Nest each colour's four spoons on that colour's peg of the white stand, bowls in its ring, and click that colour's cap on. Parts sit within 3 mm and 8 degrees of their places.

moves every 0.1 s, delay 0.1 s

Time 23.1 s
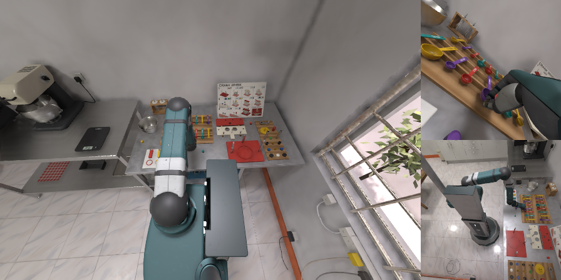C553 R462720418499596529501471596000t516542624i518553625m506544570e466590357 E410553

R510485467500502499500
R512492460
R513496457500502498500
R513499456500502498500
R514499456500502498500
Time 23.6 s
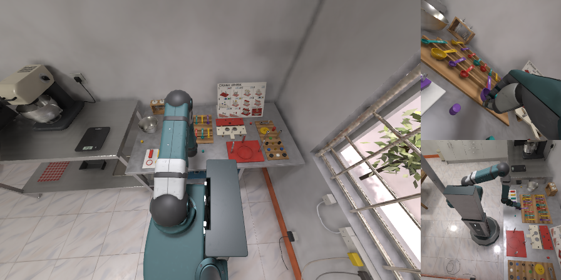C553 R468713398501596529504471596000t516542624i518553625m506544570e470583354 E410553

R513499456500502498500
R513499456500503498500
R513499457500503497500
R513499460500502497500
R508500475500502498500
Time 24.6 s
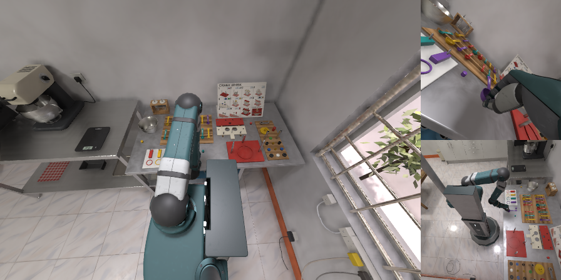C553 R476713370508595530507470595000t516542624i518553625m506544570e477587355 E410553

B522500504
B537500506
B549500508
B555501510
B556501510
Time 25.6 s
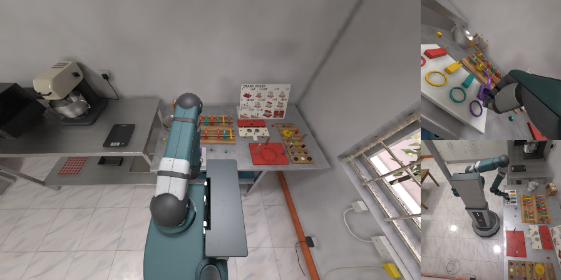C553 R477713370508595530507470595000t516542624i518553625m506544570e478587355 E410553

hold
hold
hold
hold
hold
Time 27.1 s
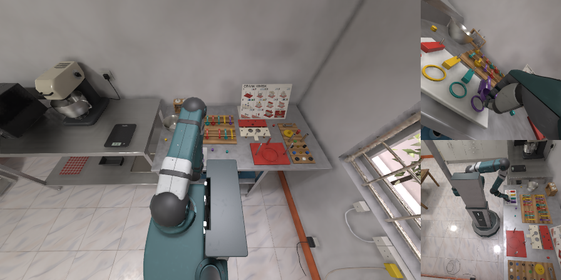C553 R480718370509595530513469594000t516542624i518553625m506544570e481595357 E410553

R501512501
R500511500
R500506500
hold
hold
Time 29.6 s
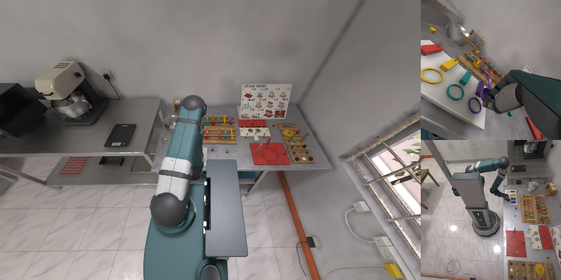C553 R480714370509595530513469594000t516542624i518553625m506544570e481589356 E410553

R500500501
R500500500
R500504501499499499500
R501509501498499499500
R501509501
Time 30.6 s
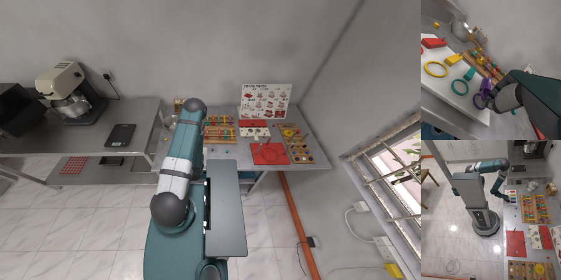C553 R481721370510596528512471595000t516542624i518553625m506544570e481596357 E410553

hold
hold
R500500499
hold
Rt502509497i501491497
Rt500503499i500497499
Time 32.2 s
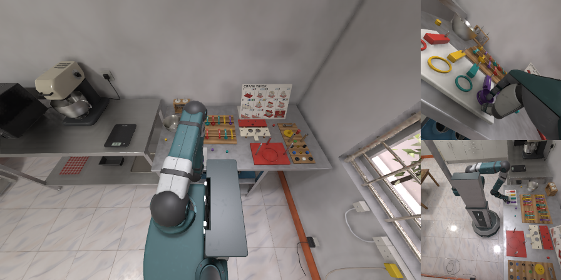C553 R481723370510596528512471595003t516533624i516560625m506544574e482598358 E410553

R499486502
R498479513500499501500
R496477525
R493484537500498502500
R491494546500497502500
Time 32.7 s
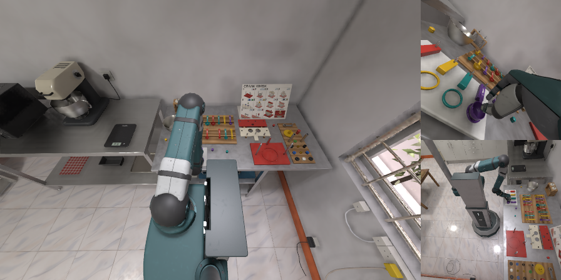C553 R479714380507596528511471595004t516533624i516560625m506544574e478585354 E410553

R491499549
R491499549500498502500
R491499549499498501500
R491499549499498501500
R491499549500498501500
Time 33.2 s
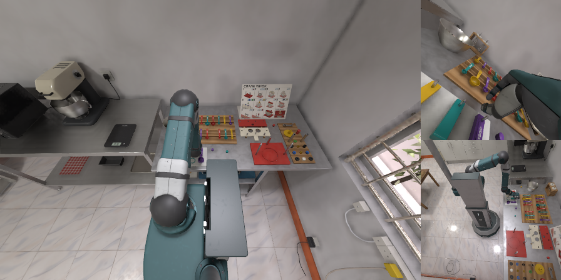C553 R474714407503596527507473596004t516533624i516560625m506544574e473583354 E410553

R491499548500498501500
R491498548500498501500
R491499548500498500500
R491499549500498500500
R491499549
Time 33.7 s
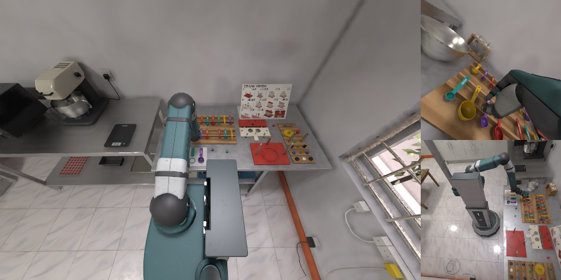C553 R470713434502596526504474596004t516533624i516560625m506544574e470589357 E410553

R491499549500499500500
R491499548500498500500
R491499548
R492500545500499500500
R495500527
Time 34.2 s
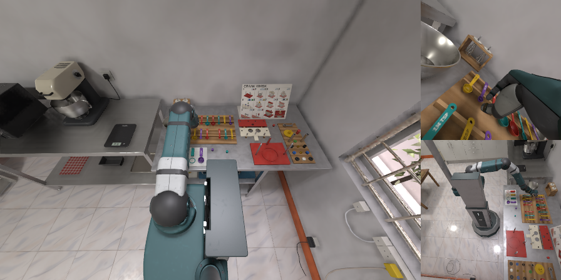C553 R465713460500597525501475597004t516533624i516560625m506544574e468604360 E410553

R498499509
R500499500
R500500499501500500500
hold
hold
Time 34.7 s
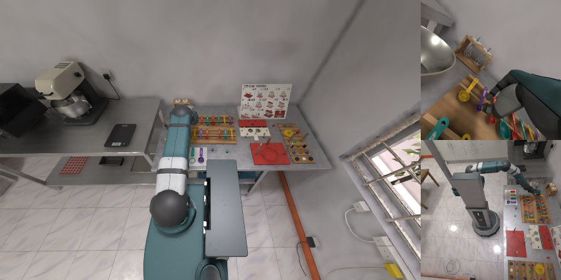C553 R465713462500597526501474597004t516533624i516560625m506544574e467605360 E410553

B494500500
B484500500
B472500499
B461500498
B452500498
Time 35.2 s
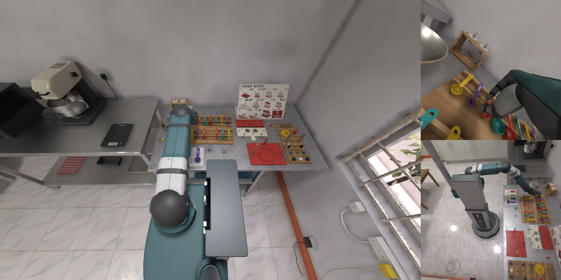C553 R465713462501597526501474597004t516533624i516560625m506544574e468605361 E410553

B445500498
B440500498
B436500498
B435500498
B436500498
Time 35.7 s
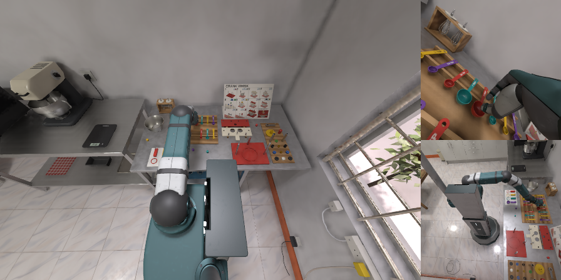C553 R465713462500597526501474597004t516533624i516560625m506544574e467605361 E410553

B439500498
B444500499
B451500499
B461500499
B471500499
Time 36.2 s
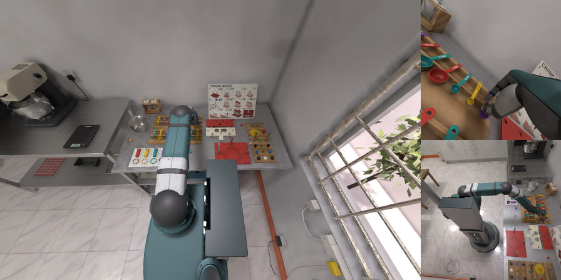C553 R464713462500597526501474597004t516533624i516560625m506544574e466605361 E410553

B482500500
hold
hold
hold
hold
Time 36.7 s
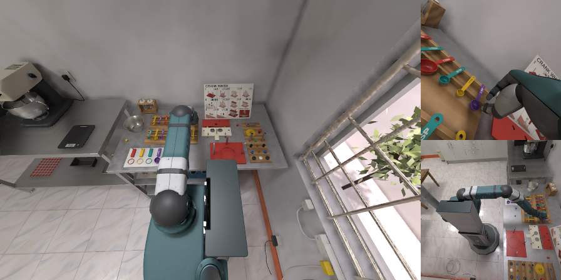C553 R465713462500597526501474597004t516533624i516560625m506544574e468605361 E410553

hold
hold
R499502500
R497514499
R495526498500499500500
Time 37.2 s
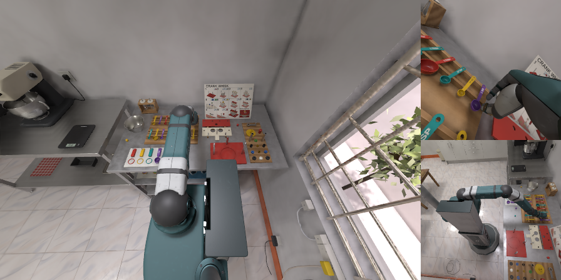C553 R464715462500597526501474597004t516533624i516560625m506544574e467607361 E410553

R496523499
R498514500
R500509500
R500507500
R500505500
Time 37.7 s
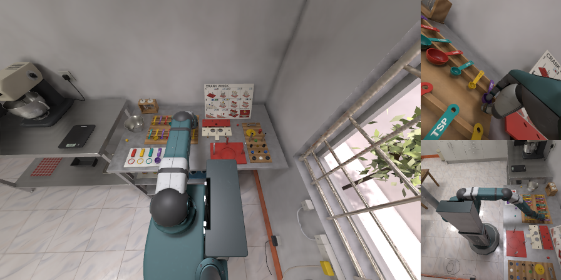C553 R463724462500597526500474597004t516533624i516560625m506544574e467615361 E410553

hold
hold
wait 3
R501499500
hold
hold
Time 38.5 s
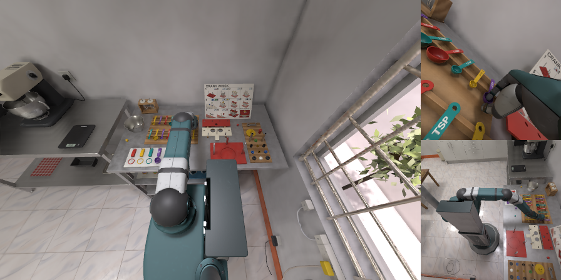C553 R464724462500597526500474597004t516533624i516560625m506544574e467616361 E410553

hold
Rt499504500i500495500
hold
Ri500495500
Rt500504500i501495500
Rt500504500i500495500
hold
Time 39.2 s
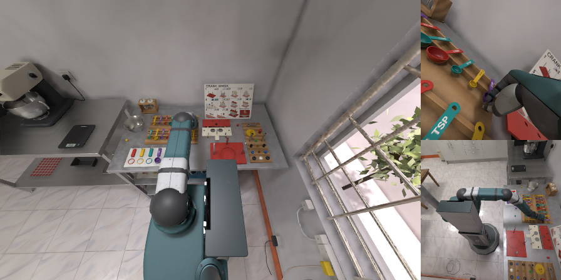C553 R463724462500597526500474597000t515538624i516554626m506544574e467616361 E410553

hold
Rt501504498i501494498
Rt501510496i501490496m500500497
Rt501514495i502488495
Rt502515495i502490496m500500497
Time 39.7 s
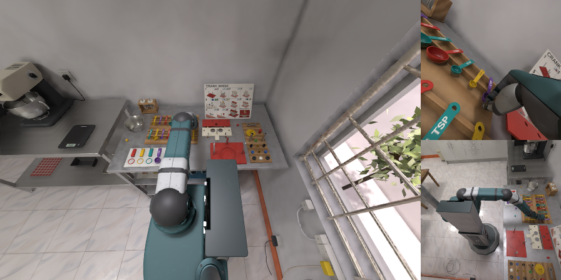C553 R463724462500597526500474597000t515538624i517549625m506544572e467616361 E410553

Rt502514495m500500497
Ri501492497m500500497
Rt503514495
Rt504514495
hold
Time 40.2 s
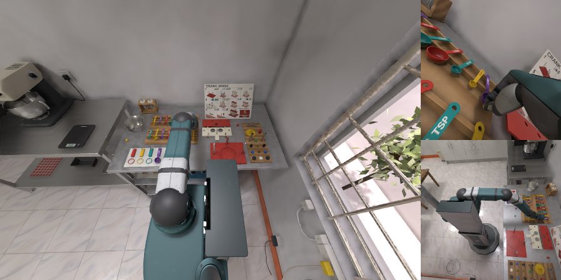C553 R463724462500597526500474597000t514538624i517548625m506544568e467616361 E410553

hold
hold
hold
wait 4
R500496500
R500491499
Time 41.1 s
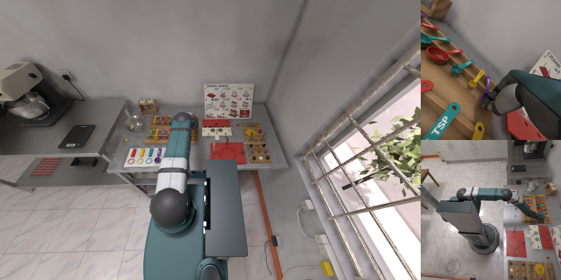C553 R463723462500597526500474597000t515538624i517549625m506544568e467615361 E410553

R500483498
R500476495
R502475480499500500500
R504480463
R504488453499501500500
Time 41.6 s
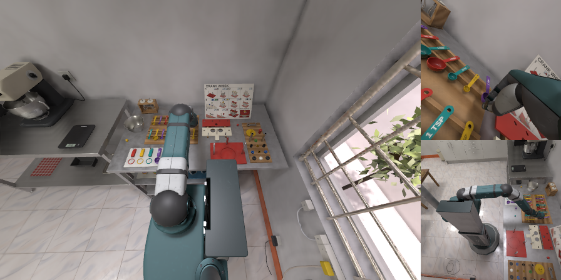C553 R464712453501597526500474597000t515538624i517549625m506544568e467598359 E410553

R504495449
R504499448499501500500
R505500448498501500500
R505500447498501500500
R504500447499501500500
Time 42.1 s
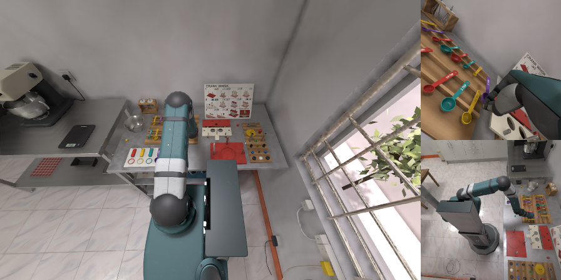C553 R466711425501597525502475597000t515538624i517549625m506544568e468584355 E410553

R505500447499501500500
R505500447499502500500
R505500447
R504500448499501500500
R504500448498501500500
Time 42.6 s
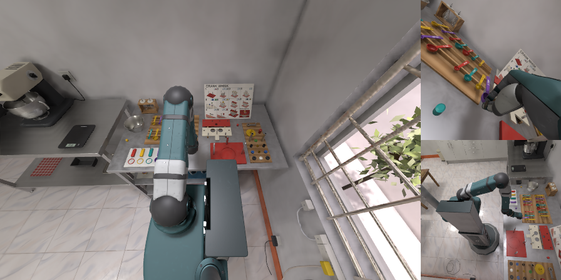C553 R469710397501597524504476597000t515538624i517549625m506544568e470578352 E410553

R505500447498502500500
R505500448
R504500452499501499500
R503500470
R501501490
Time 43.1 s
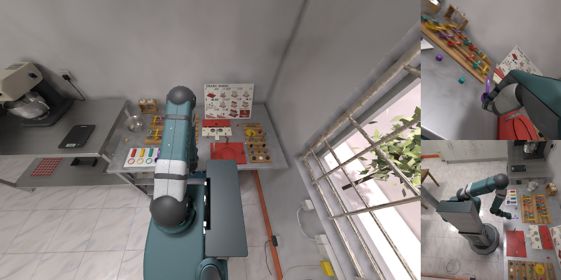C553 R471710372503597522506478597000t515538624i517549625m506544568e473579352 E410553

hold
hold
hold
B506500500
B517500499
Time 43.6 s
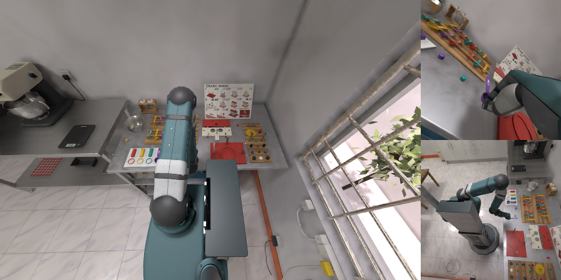C553 R470710372502598522507478597000t515538624i517549625m506544568e472579352 E410553

B529500499
B540500500
B549500500
B557500500
B561500500
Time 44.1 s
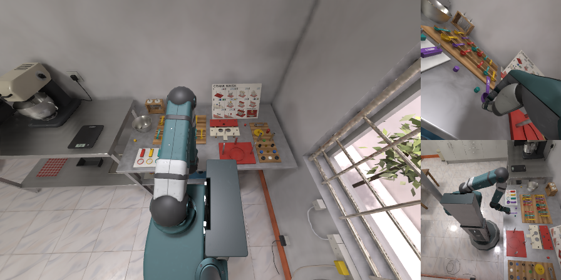C553 R470710372503598522506478597000t515538624i517549625m506544568e472579352 E410553

B564500500
B565500500
B562500500
B557500499
B550500499
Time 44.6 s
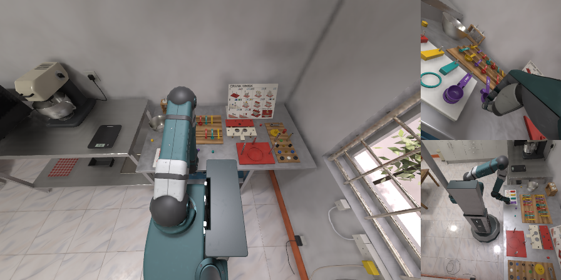C553 R471710372503598522506478597000t515538624i517549625m506544568e473579352 E410553

B541500499
B530500500
B519500500
hold
hold
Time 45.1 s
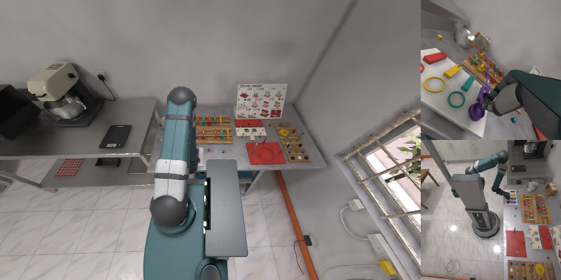C553 R471710372503598522506478597000t515538624i517549625m506544568e473579352 E410553

R502500500 B500500500
R503503500499502502500
R505506500498505503500
R508507500498505503500
R509506500499505503500
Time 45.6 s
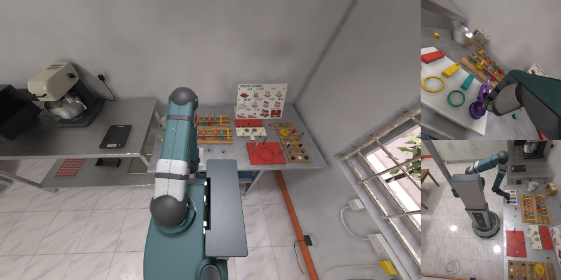C553 R473712372501598520512480597000t515538624i517549625m506544568e475580353 E410553

R505504500499504503500
R503503500
R502504500500501500500
R501506500
R500508500
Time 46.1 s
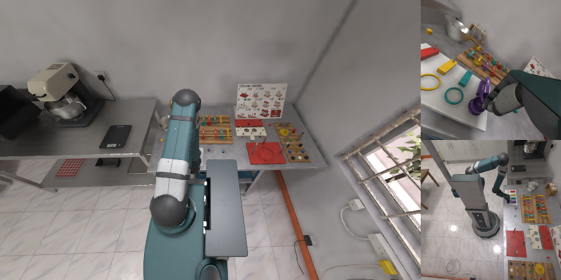C553 R474715372499598519517481597000t515538624i517549625m506544568e476583354 E410553

R500511500
R500511500
R500509500
R500505500
hold
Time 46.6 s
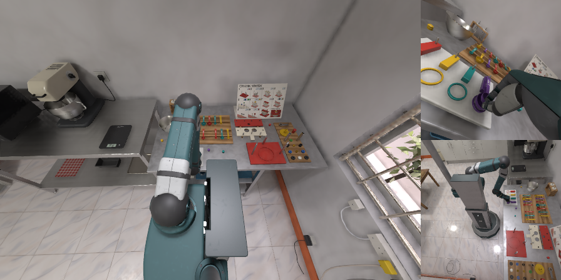C553 R474720372499598519517481597000t515538624i517549625m506544568e477588356 E410553

hold
hold
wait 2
R499500499
hold
hold
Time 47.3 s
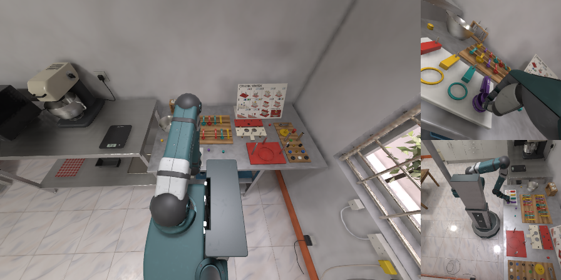C553 R474720371499598519517481597000t515538624i517549625m506544568e476588356 E410553

hold
Rt501507498i501496499
R499500500t500499500i500501500
Rt500497500i500503501
Rt500495500i499504501
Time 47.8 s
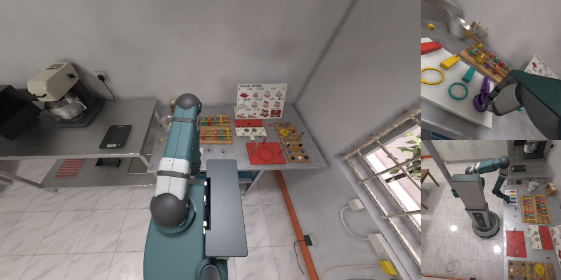C553 R474720372499598519517481597000t515537624i517550625m506544568e476588356 E410553

Rt500492500i498513501m500500502
Ri498513500m500500504
R500500500500500500500t500499500i499508499m500500505
Rt500503500i500502499m500500502
Ri500499500m500500502
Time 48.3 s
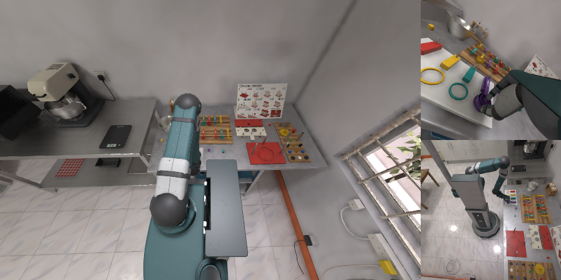C553 R474720371499598519517481597007t515530624i515561625m507544572e476588356 E410553

hold
Rm500500502
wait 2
R500493500
R500485502
R499480512501499500500
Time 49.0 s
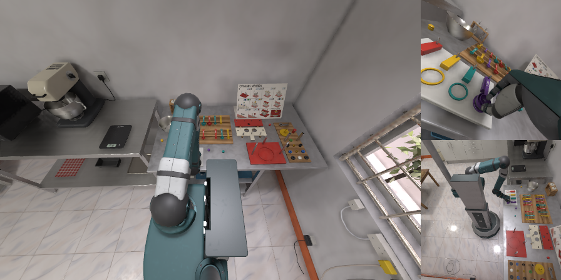C553 R474718371499598519517481597004t515533624i515560626m507544574e476585354 E410553

R498479525502498499500
R497487538503497498500
R496497546504496498500
R496502548505496498500
R496503548505496498500
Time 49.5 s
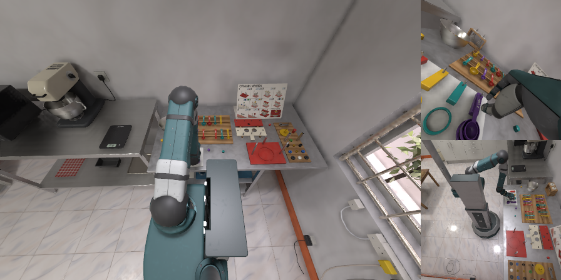C553 R473711390500597524511476596004t515533624i515560626m507544574e473580353 E410553

R496502548505496497500
R496502548505496497500
R496503549505497497500
R496503544504497498500
R497501527503498498500
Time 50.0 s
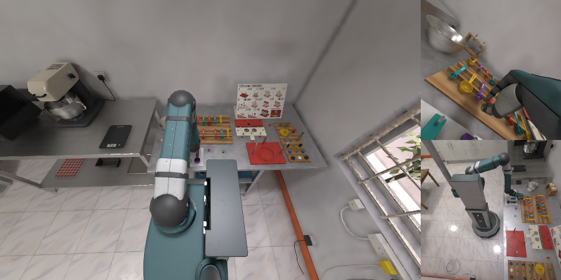C553 R471713417503595532503468595004t515533624i515560626m507544574e471586356 E410553

R499500509
hold
hold
R501514499500501501500
R501527499
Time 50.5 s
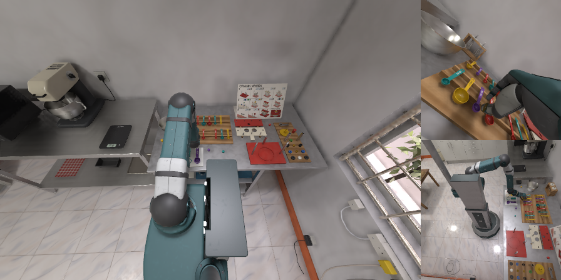C553 R471714421504594534502466594004t515533624i515560626m507544574e471590357 E410553

R501523499501501501500
R500513500
R500507500500500500500
R500506499
R500505500
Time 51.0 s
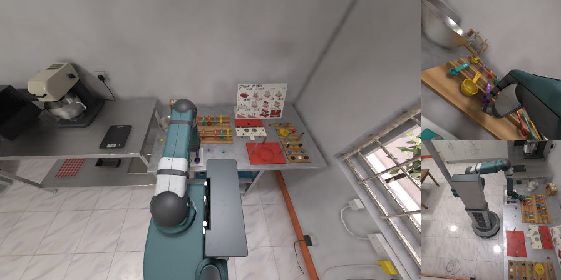C553 R471723421503594534503466594004t515533624i515560626m507544574e471597359 E410553

R500504500
hold
hold
hold
R500500501t500505500i500495500
R500499502
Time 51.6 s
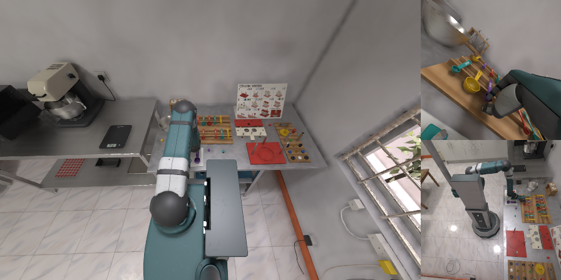C553 R471724421503594534503466594003t515534624i516560626m507544574e471598359 E410553

Rt500505500i501494500
Rt500505500i501494500
R500500500t500505500i501495500
Rt500503500
Rt501505498i501493498m500500499
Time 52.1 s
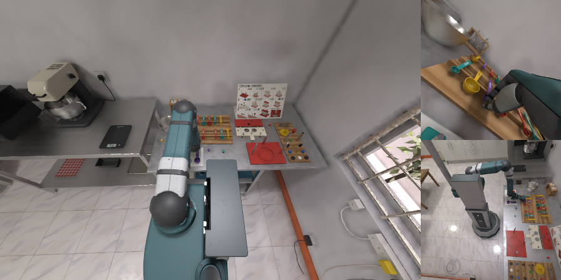C553 R471724422503594534503466594000t515540625i517553626m507544574e471598359 E410553

Rt501509496i502489496m500500497
Rt501513495i502486494
Rm500500497
Rt502514495i502487495m500500497
Rm500500497
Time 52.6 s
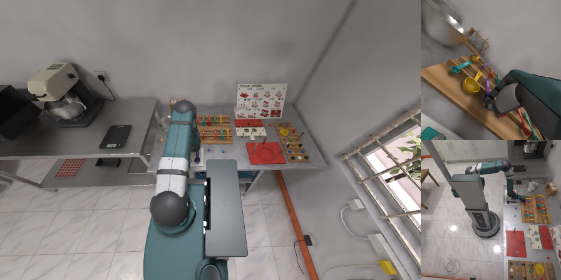C553 R471724422503594534503466594000t514541624i517551625m507544571e471598359 E410553

Rm500500497
hold
Rm500500497
Rt503513496
Rm500500498
Rt504513496
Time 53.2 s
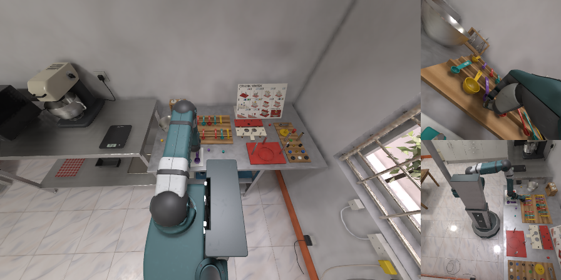C553 R471724422503594534503466594000t515541624i517552626m507544566e471598359 E410553

Rt504513495
hold
hold
hold
hold
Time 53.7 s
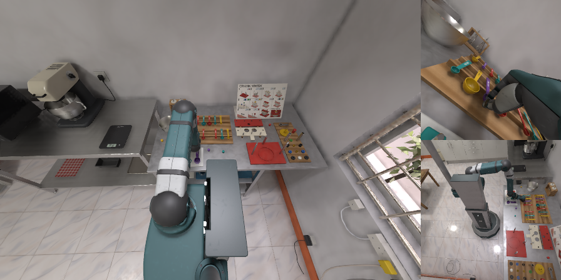C553 R471724422503594534503466594000t516541624i517552626m507544565e471598359 E410553

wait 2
R500496500
R500491500
R500482499
R500476496
R501476482
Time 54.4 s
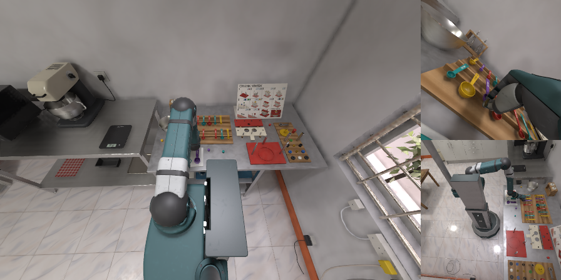C553 R471717421503594534503466594000t516541624i517552626m507544565e471591357 E410553

R502479468499501501500
R503487459499502501500
R503495455499502501500
R503498453499502501500
R503499452
